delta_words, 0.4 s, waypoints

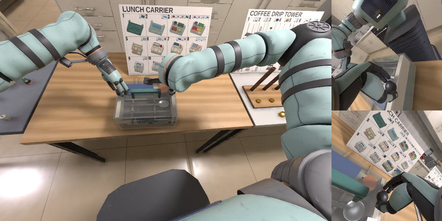R 53 380 319, 0 100 0, 24 0 97, 32, tips 13 17 104, 17 62 106, 3 62 106. L -157 379 300, 1 100 0, -84 1 54, 32, tips 13 -17 104, 18 -62 105, 3 -62 105. Base. Camera 505, 6 86 50, 100 -6 0

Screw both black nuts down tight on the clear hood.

R left 2 down 1 ccw 23t500500500i501500500m500500500 L right 0 ccw 23 tipleft 1t499500501i500500500m500500500
